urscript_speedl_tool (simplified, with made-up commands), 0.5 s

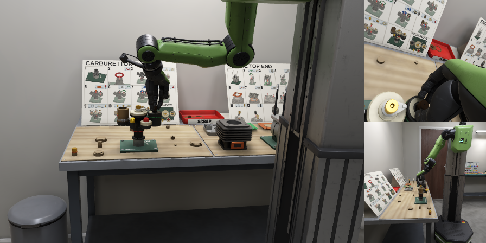R -87 263 1123, -3 100 -3, 34 4 94, 19, tips 16 29 125, 23 64 126, 7 64 125, -10 40 66. Base. Camera 414, 1 27 96, 100 -4 0

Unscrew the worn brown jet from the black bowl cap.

speedl(in_tool([0.000, 0.000, 0.000, 0.00, 0.00, 0.00]), a=5)
rq_move(234)
set_thumb([-0.002, 0.012, 0.000])
set_index([0.000, -0.012, 0.000])
set_middle([0.000, -0.009, 0.000])
set_ring([0.000, 0.000, 0.000])
set_base([0.000, 0.000, 0.000])
